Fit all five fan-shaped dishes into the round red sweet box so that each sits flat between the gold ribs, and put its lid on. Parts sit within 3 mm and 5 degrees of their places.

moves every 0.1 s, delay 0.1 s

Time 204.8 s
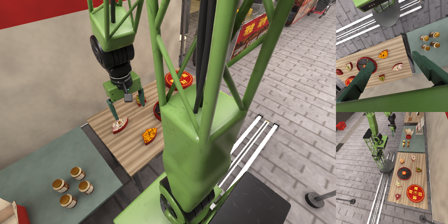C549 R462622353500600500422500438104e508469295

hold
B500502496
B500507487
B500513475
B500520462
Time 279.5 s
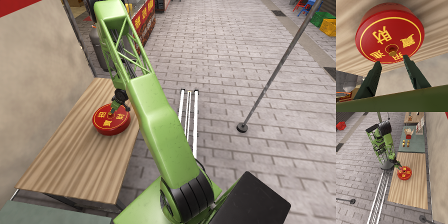C549 R405713437451585518464499407056e444544411

hold
hold
hold
hold
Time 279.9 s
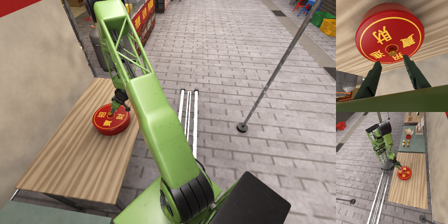C549 R405713437451585518464499407056e444544411

done
